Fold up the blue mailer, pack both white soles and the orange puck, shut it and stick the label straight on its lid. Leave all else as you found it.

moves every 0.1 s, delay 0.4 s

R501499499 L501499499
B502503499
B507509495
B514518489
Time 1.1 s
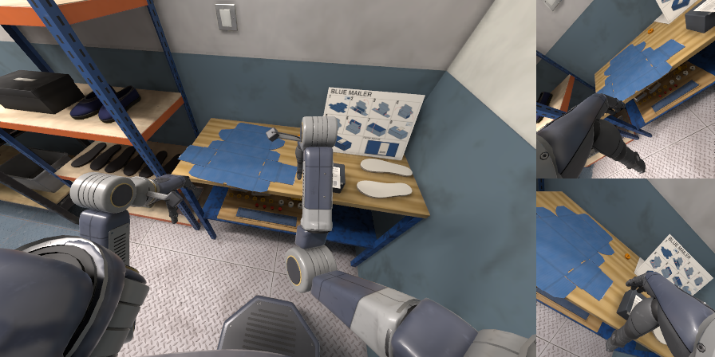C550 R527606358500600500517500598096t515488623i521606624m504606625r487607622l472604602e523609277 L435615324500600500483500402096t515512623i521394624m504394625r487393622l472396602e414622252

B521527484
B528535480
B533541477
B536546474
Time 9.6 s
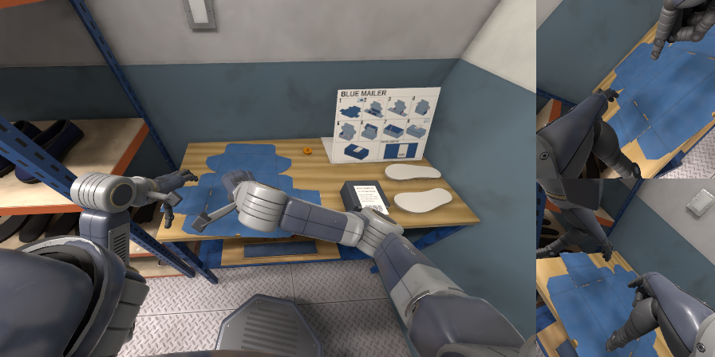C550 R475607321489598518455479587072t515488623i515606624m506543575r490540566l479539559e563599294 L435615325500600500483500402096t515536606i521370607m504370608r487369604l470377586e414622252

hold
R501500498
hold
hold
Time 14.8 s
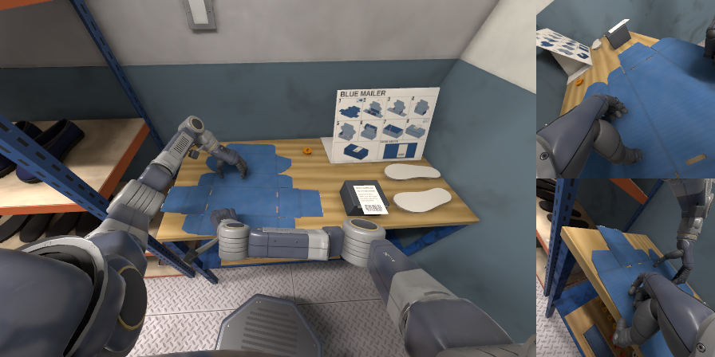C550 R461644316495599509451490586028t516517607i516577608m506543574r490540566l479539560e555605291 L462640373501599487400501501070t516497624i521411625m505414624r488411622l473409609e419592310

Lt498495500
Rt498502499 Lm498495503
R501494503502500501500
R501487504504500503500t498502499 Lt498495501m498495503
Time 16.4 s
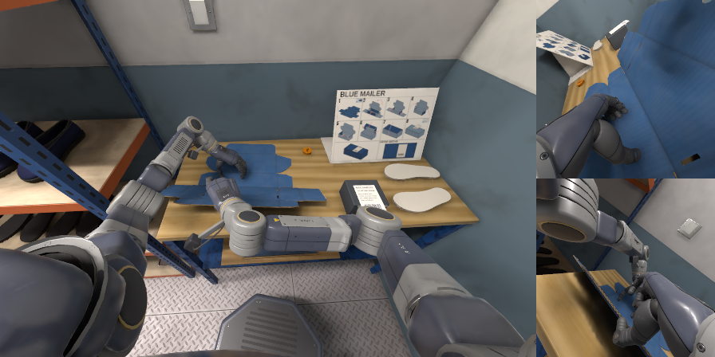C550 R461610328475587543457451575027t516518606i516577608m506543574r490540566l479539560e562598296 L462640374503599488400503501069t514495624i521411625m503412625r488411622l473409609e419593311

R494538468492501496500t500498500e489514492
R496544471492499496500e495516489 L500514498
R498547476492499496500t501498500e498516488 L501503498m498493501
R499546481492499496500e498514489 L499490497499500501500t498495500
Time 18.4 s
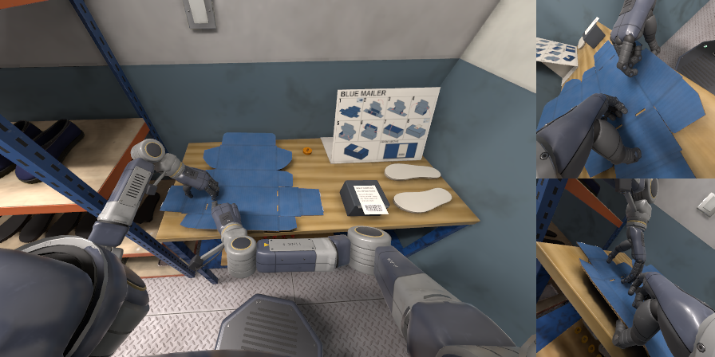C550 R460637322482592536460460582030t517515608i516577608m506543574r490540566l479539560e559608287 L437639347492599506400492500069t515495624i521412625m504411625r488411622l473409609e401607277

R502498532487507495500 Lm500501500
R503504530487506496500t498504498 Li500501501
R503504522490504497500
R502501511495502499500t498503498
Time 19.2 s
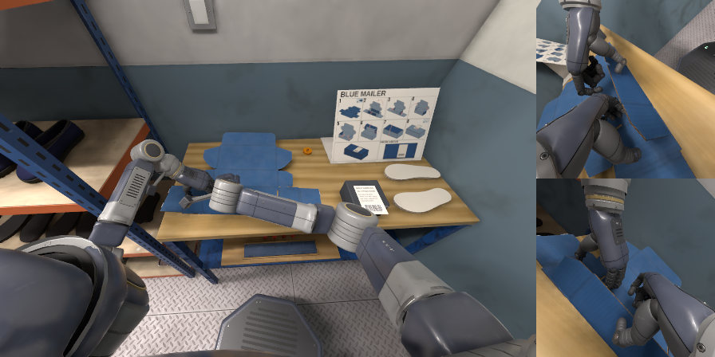C550 R463631342497599511474489596029t516517607i516577608m506543574r490540566l479539560e548596297 L437639347493600506400493501069t515495624i520411625m504412625r488411622l473409609e401607277

R508491496488503497500t496487517i499510517
R507497492486503496500t491488516 Li501501500
R503510490489502497500t497495509i500504506
R501518491493500498500t500504503i500503502e499503498
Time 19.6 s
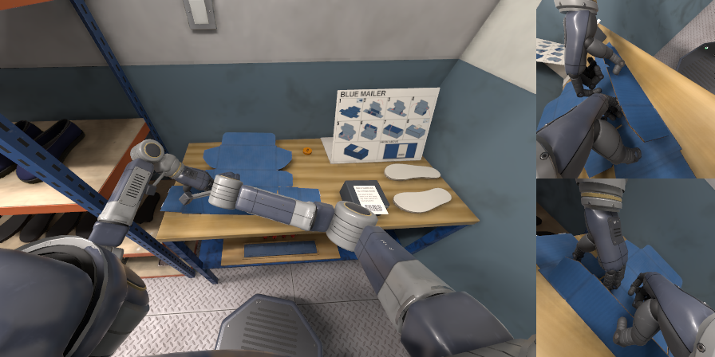C550 R463631343497600509475491596028t516518606i516578608m506543574r490540566l479539560e548596297 L437639347493600506400493500069t515495624i521411626m504412625r488411622l473409609e401607277

R500520493496500499500t504506501i500502501e501505497
R501518496t505504500e501506497
R500516497t506500499 Lm500499500
R501515499 L500502500
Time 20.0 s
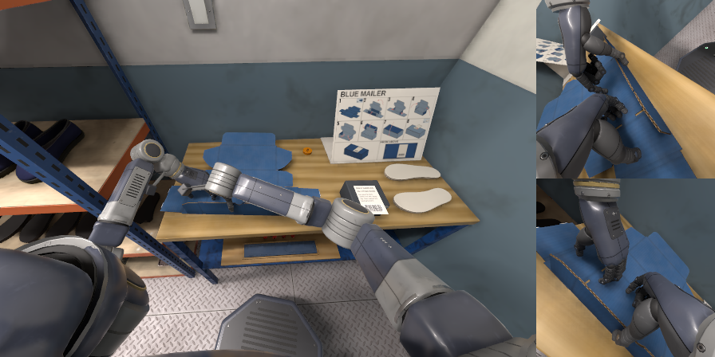C550 R465632338502600492479508597049t510502624i515589625m506543574r490540566l479539560e545594298 L437639347493600506400493501069t515495624i521411625m504412625r488411622l473409609e401607277

R500514500t502499500 L500490500
R501515499t501499500 L499482508499494503500
Ri502504500 L498483520498483502500
Ri502505500 L498488527497477502500i499499500e498489515
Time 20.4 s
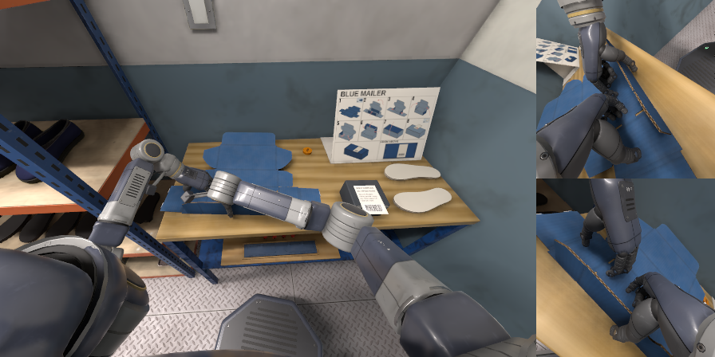C550 R465639337502600490479510597046t517506624i514590626m506543574r490540566l479539560e545596297 L437639347493600505400493500069t515495624i521411625m504412625r488411622l473409609e401607277

R502514498 L498489529497476502500
Ri503506500 L498489529498475502500
Ri503507500 L498490529498475501500
Rt500500501 L498492531498476501500
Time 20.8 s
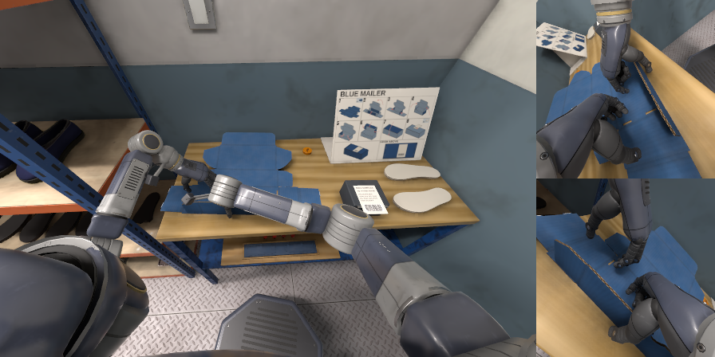C550 R464639338501600494479506597046t518504624i514587625m506543574r490540566l479539560e546597296 L436633353489599501402489484068t515495624i522412626m504411625r488411622l473409609e400605281

Ri503508500 L499495533497476501500
L500496534497475500500
Ri504509500 L500497534498475500500e506486519
L500497533498476501500
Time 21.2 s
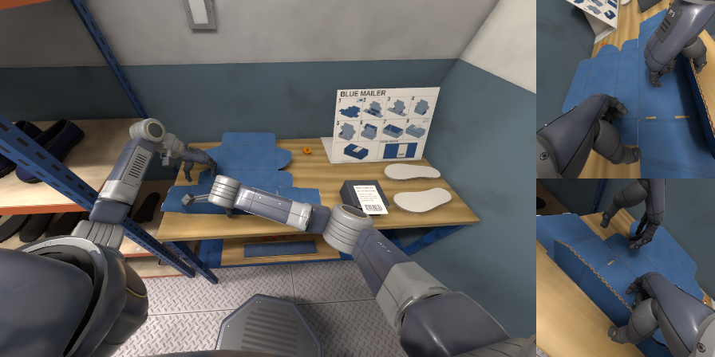C550 R464639338501600494479506598047t519504624i514587625m506543574r490540566l479539560e546597296 L435628365488599493415486449069t515495624i521411626m504411625r488411622l473409609e400600288

Ri504510500 L500496533497476501500
L500497533497475500500
Rt499501500i504511500 L499497533498475501500
L499497533498476501500
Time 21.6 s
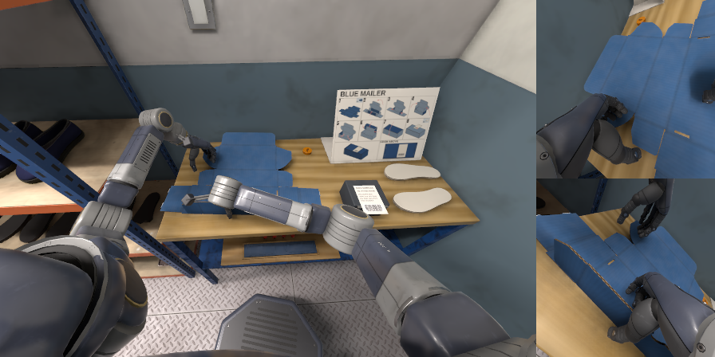C550 R464639338501600494479506598048t519503624i514588625m506543574r490540566l479539560e546598296 L435626380492598484440482422069t515495624i521411626m504411625r488411622l473409609e403595297

Ri504512499 L499497533498476500500
Rt499501500i504513499 L500498525498482500500
L500499511499492501500
Ri504514498
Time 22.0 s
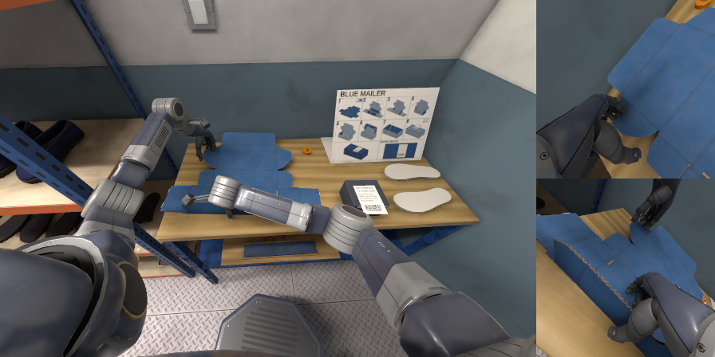C550 R464639338501600494479506598047t518503624i515588626m506543574r490540566l479539560e546598296 L435625394498597478473478406069t515495624i521411626m504411625r488411622l473409609e409588307

hold
Rt499500500i504515498
hold
L499502501
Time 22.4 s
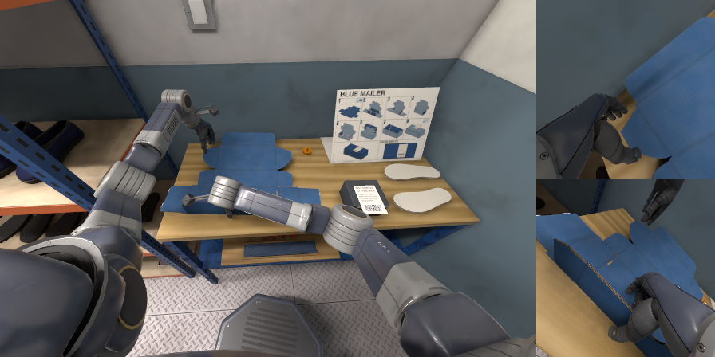C550 R464639337501600494479506598047t518504624i515588626m506543574r490540566l479539560e545598296 L436624402503597475493475403069t515495624i521411626m504411625r488411622l473409609e416581315

Ri505515498 L499503502
L499503502
Rt499500500i504513498 L499502502
hold
Rt499502500i502503500
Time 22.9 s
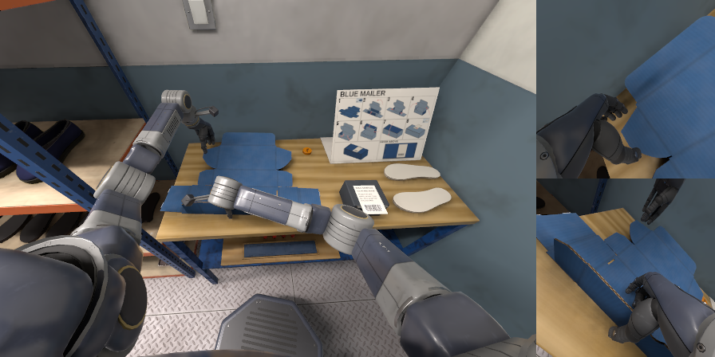C550 R464639337501600494479506598048t517503624i515589626m506543574r490540566l479539560e546598296 L435624402503597476493476403069t515495624i521411626m504411625r488411622l473409609e416581315

Rt499508500i500491501m500500499r500500499l500500499
Rt499508500i500490501m500500497r500500497l500500497 L497506503
Ri500490501 L494514508499499500500
Ri500491501m500500497r500500497 L494516503
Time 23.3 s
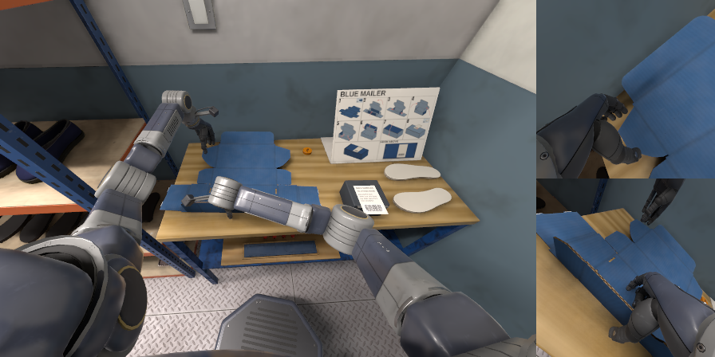C550 R464639337501600494479506598051t517503624i516596625m506543574r490540566l479539560e546598296 L435624403503597476493476403069t515495624i521411626m504411625r488411622l473409609e417581315

Rt500503499i501491501r500501498l501501498 L497511489500499501500
Rt500503498m500500497r500501498 L499501482
Ri501491501m500500497r500501497l501501498 L500488485501500499500e485504490
Rt500499499i501493501l500501498 L499476488503502498500
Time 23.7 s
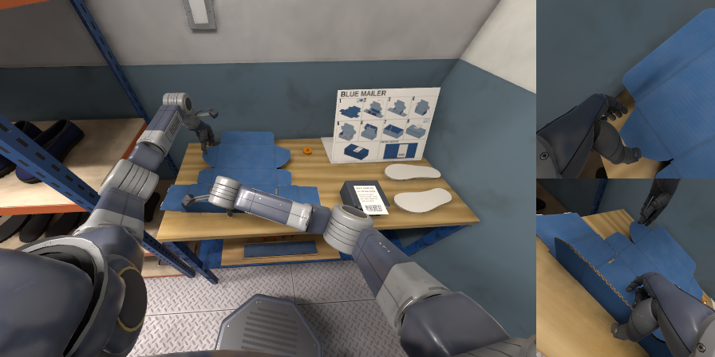C550 R464639338500600495479505598043t515510624i515593625m506543571r490540563l478539557e546598295 L434628404503597474494475403069t515495624i521411626m504411625r488411622l473409609e419581315

Rt500497499i501494501m500501499l500500499 L499465483504503496500
Rt499496499i500496501m500501500 L498461476505503495500i500502500
Ri501496501m500500502r500500501l500499501 L498462471505503495500
R504513496t499498500i501496501r500500502l500499502 L498466467505504495500i501503500
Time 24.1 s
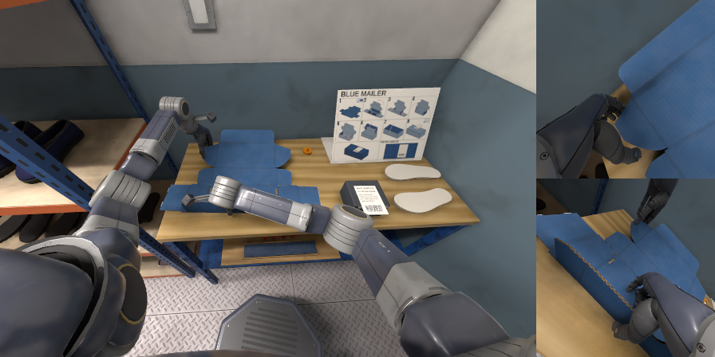C550 R464639338500600495479505598040t516513622i514592625m506543568r490541560l479540555e546598295 L433626398503597476494477403070t515495624i521410626m504411625r488411622l473409609e414585311

Rt500498500i501496501m500500503r500500503 L498470464505504495500e481508476
Rl501500502 L498474461504504495500e482509475
Ri501497501m500500502r500499502 L498479457503503495500e486511475
L498484455502503495500e489514473
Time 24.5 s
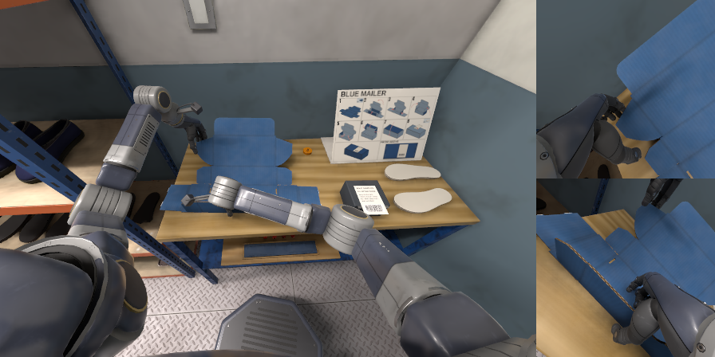C550 R464639337500600495478505597045t515508621i514593625m506544568r490541560l478540555e546598296 L433610387509598484488485402069t515495624i521410625m504411625r488411622l473409609e405587303

Rm500500501l500500501 L498489454502504495500i500503500e492517471
Rm500500501r500500501 L497495453502504494500e496520468
L497501452501503494500e500523465
L498506452501503495500e505526464
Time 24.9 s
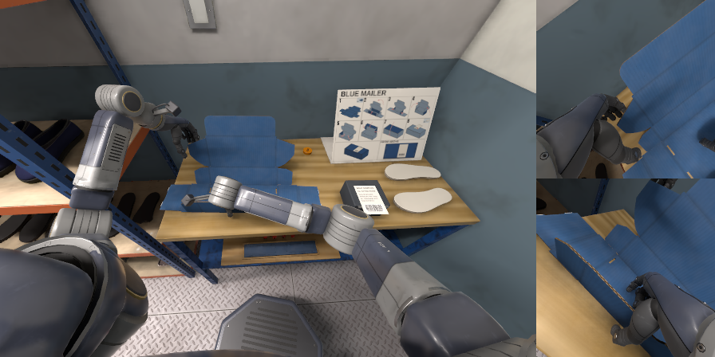C550 R464639337500600495478505597047t516507621i514594625m506544571r490541563l479540557e546598296 L431600370515598490482493402069t515495624i521411625m504411625r488411622l473409609e397592292

Ri501496500 L498512453501504495500i499503500e510528462
L499512465
Ri501495501r500500499 L500506485500501499500
hold
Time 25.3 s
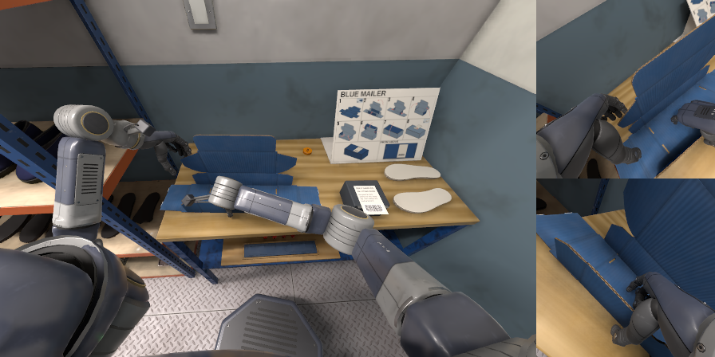C550 R464640338500600495478505597047t516507621i514594625m506544572r490540564l479540558e546598296 L430598349523597493477498403069t515495624i521411625m504411625r488411622l473409609e395601277

Ri501496501
L501500500
Rr500500501 L498504507496504493500t500508500i501493500m500492500r500492500l500493497
L495512520489510482500t500516499i501483499m500484500r500487500l500489495
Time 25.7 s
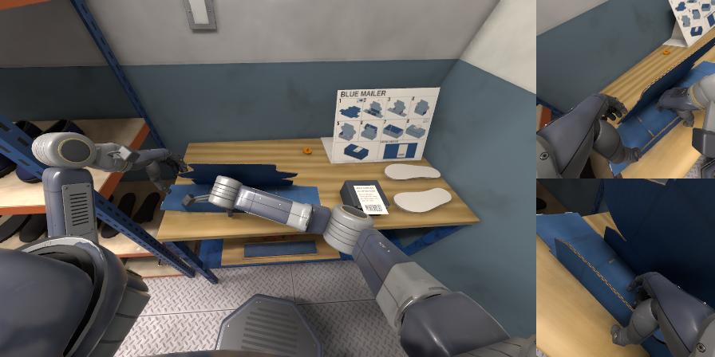C550 R464639338500600494478506597047t516507621i514594624m506544572r490540564l479540558e546598296 L430602337526596494474501403069t515495624i520412625m504411625r488411622l473409609e399610265

L496524523485510476500t500523494i501473493m500478496r500478496l500483491
L502535513484504477500t500521492i500468484m500476490r500479493l499477484
Rm500500501 L508541507485498479500t500522487i500465473m500474483r500476486l497478482
L511541511486494481500t499518486i500481483m500481484
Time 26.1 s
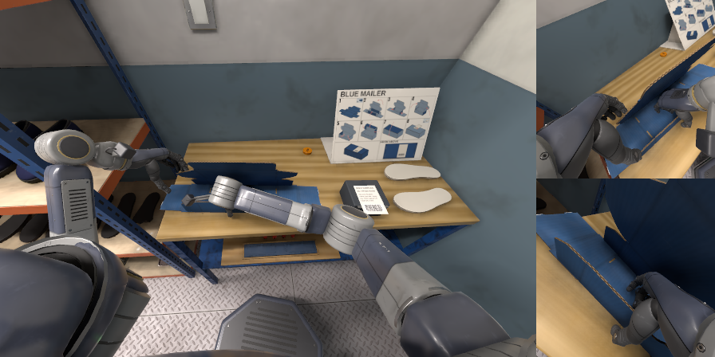C550 R464640338500600494478505597048t516507621i515595624m506544572r490540564l479540558e546598296 L429603340534593488470498405078t515500624i521407625m504406626r487406622l473407608e399610267

L514538513486491484500t499511491i500496495m500489490e514512499
L518533510487487487500t500504496i500505503m500497498r500494495l499496495e516514493
Rl500500501 L522524504489482491500t500501498i500505503l499496495
L523513499491477496500i500504503m500502502l500497497
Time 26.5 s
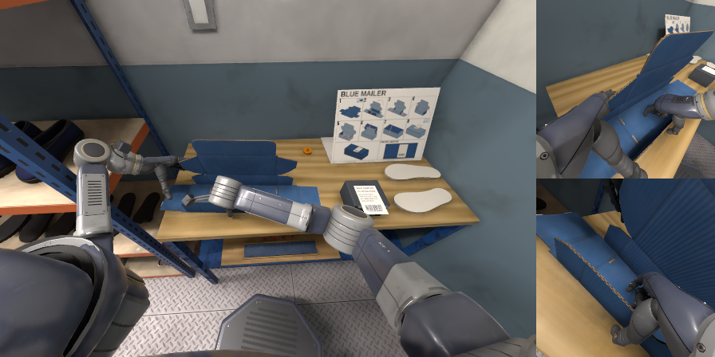C550 R464639338500600494478505597047t516507621i515594624m506544572r490540564l479540558e546598296 L432617345562571466463488408096t515528614i521366605m504375612r487378612l471382592e403612271

L521504497494475499500m500501501l499497497
L520501497497475500500i499503503l499497496
L518502498499477501500i498503503
L516502500501481501500i498503503l500499498
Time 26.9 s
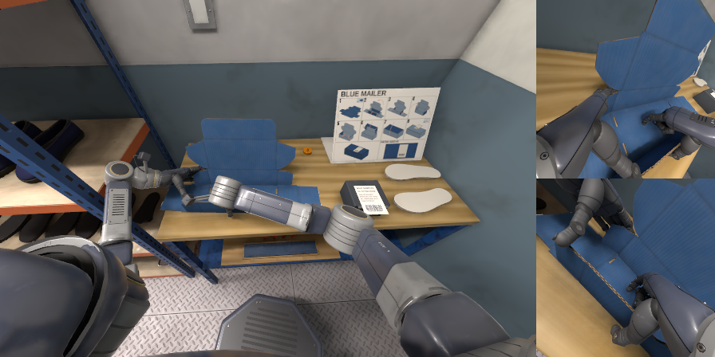C550 R464639338500600494478506597047t516507621i514594624m506544573r490540564l479540558e546598296 L441629348581552472482476405096t515536607i522368604m504369607r487370605l470378587e411618268

L512503500503487500500
L506505500505494501500i498503502
L503505500505499502500
L502504500i499503502l499498497
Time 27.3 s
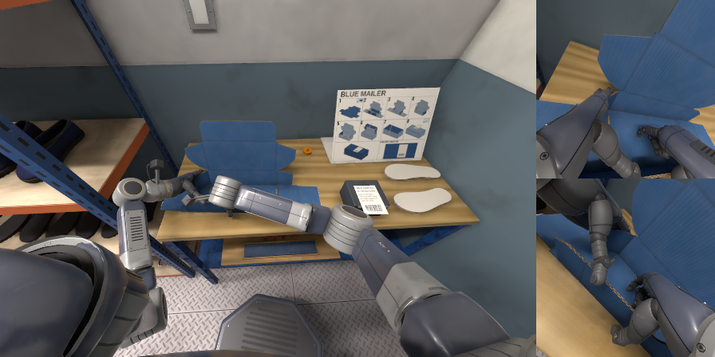C550 R464639338500600494478506597047t516507621i514594624m506544573r490540565l478540559e546598296 L448629349586551501517474405096t515536606i522369606m504369608r487369604l470376584e428628257

Lt495498502
Lt494498502
Lt493498502
R502509500t499499501 L503504501502500501500t492498502
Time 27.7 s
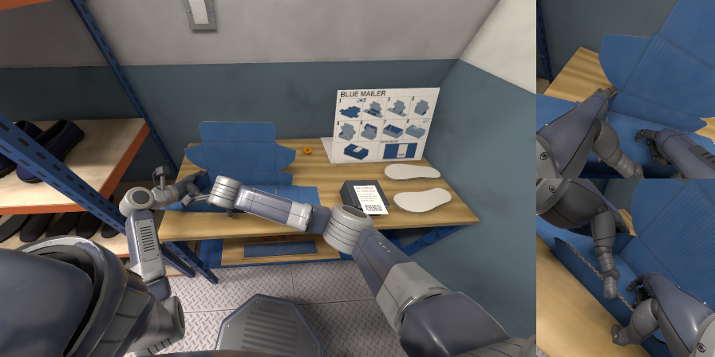C550 R464640338500600494478506597047t516507621i514595624m506544573r490540565l478540559e546598296 L450630350585552512525480405096t519538605i520371607m504369608r487369604l470377586e438630252

R499504504495499498500t499496502i501498501m500500501r500500501 L503505502504500501500t491498501i500501501
R498491503t500493502i501501501l500499501 Lt490498501
R498471498t500493502i501504501m500500501r500500501 Lt488498501i500501501
R499454496t500494501e494479511 Lt487497501
R501448495t500498501e495476512 Lt486497501
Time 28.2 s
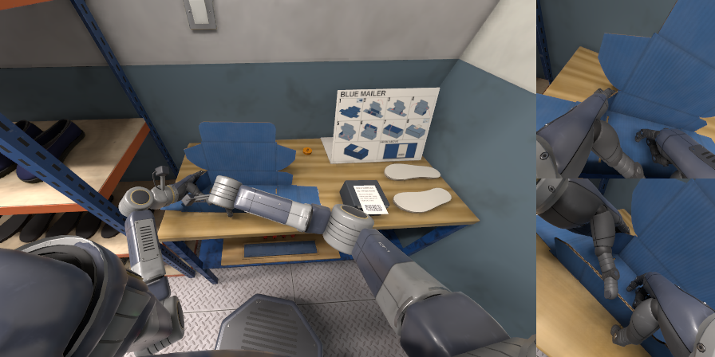C550 R464639338501600494478506597048t515506622i515594624m506544573r490540565l478540559e546597296 L449630350585552511525480405096t520537606i521371607m504369608r487369604l470377586e438630252

R513457496500501503500e510487508 Lt485497502i499501501
R533474497503502509500t500501500e536508499 Lt484496502
R548488498504503512500e553523489 Lt483496502
R552495499503504513500e554528480
